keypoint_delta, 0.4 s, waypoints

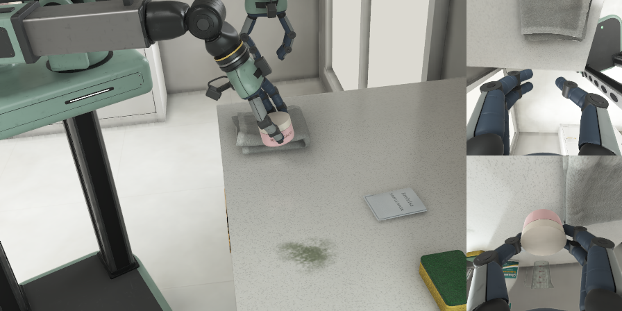R 35 550 931, 46 89 -4, 9 0 100, 52, tips 0 -37 145, 12 34 147, -12 30 147. L 33 511 1185, 0 100 -2, -100 0 -7, 36, tips 0 27 145, 12 -26 146, -12 -26 147. Camera 641, -5 55 84, 100 9 0

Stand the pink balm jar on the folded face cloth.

R486514592508499529490499500t500513497i500488498m500492498 L500500499505500501496500500t500500500i500500500m500500500
